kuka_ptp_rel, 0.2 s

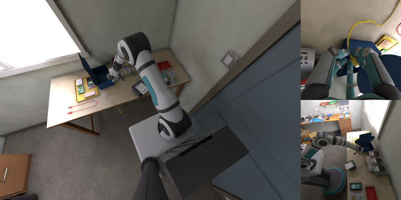R joints -9 49 88 47 31 -87, 719 201 945, 26 42 -87, 46 73 50, 28, tips 0 -21 147, 19 -6 147, 15 18 147, -15 16 147, -19 -6 147. Torso joints 766. Base. Camera 1 159 1692, 41 -21 -89, -44 -90 0

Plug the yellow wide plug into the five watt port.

PTP_REL {A1 0.14, A2 0.12, A3 0.61, A4 2.65, A5 -0.77, A6 -2.90}
GRIP(26.6)
SET_middle({middle_x -1.8, middle_y 0.6, middle_z -0.4})
SET_ring({ring_x 1.2, ring_y 0.7, ring_z 0.2})
